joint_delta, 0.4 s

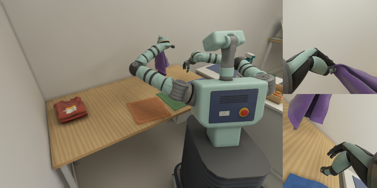R joints 102 33 -68 82 74 -86 90, 660 33 902, 14 3 -99, 97 20 14, 40, tips 13 13 104, 18 66 105, 4 66 105. L joints 95 75 -50 104 52 -74 86, 697 259 1127, 70 5 -71, -71 -6 -71, 0, tips 14 -31 105, 19 -43 106, 6 -43 104. Torso joints 130. Base. Camera -630 452 1523, 84 -2 -55, -5 -100 -4

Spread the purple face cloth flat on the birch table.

R500500500500500500500501t500500500i500500500m500500500 Lt504465481i496525486m499508495 B500500500
